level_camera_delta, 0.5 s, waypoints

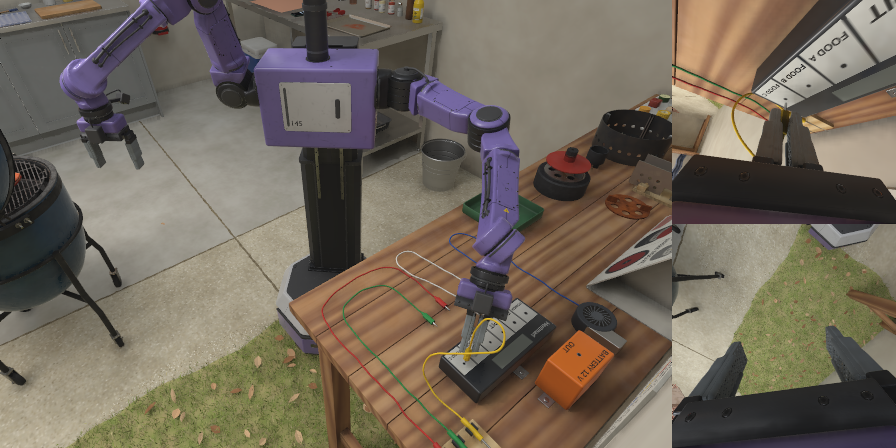R -566 547 892, 0 100 0, 99 0 -12, 94. L 235 709 449, -25 79 -56, 91 0 -41, 11. Base. Camera 1644, -2 65 76, 100 3 0

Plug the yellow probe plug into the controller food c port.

R500500500 L499515499500500500490
